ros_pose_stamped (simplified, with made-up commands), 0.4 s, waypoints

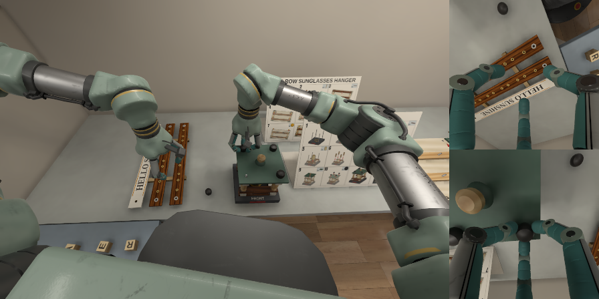R 490 -1 978, 0 0 -100, 43 90 -1, 23, tips 0 -19 146, 18 11 146, -16 10 146. L 362 237 998, -1 0 -100, -98 -19 1, 62, tips 0 39 147, 34 -19 147, -34 -19 146. Base. Head 8 50. Camera 102 13 1429, 63 9 -77, 14 -99 0
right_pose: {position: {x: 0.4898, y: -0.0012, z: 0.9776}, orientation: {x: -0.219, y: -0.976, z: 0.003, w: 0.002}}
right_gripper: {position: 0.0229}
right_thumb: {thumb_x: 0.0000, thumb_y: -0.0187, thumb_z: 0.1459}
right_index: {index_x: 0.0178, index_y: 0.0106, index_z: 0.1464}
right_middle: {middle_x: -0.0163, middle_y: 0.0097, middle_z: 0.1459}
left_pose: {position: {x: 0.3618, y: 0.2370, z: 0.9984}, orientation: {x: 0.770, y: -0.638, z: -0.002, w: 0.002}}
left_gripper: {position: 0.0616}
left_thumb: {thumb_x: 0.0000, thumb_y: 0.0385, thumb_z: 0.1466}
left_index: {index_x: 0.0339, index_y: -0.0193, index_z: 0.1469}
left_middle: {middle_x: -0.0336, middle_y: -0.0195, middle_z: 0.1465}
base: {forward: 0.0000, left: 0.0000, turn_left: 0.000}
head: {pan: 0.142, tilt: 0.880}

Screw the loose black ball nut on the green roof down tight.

right_pose: {position: {x: 0.4900, y: -0.0007, z: 0.9769}, orientation: {x: 0.181, y: -0.984, z: 0.004, w: 0.001}}
right_gripper: {position: 0.0331}
right_thumb: {thumb_x: 0.0000, thumb_y: -0.0239, thumb_z: 0.1460}
right_index: {index_x: 0.0217, index_y: 0.0123, index_z: 0.1465}
right_middle: {middle_x: -0.0202, middle_y: 0.0123, middle_z: 0.1461}
left_pose: {position: {x: 0.3617, y: 0.2368, z: 0.9985}, orientation: {x: 0.770, y: -0.638, z: -0.002, w: 0.002}}
left_gripper: {position: 0.0615}
left_thumb: {thumb_x: 0.0000, thumb_y: 0.0386, thumb_z: 0.1463}
left_index: {index_x: 0.0335, index_y: -0.0193, index_z: 0.1465}
left_middle: {middle_x: -0.0335, middle_y: -0.0193, middle_z: 0.1470}
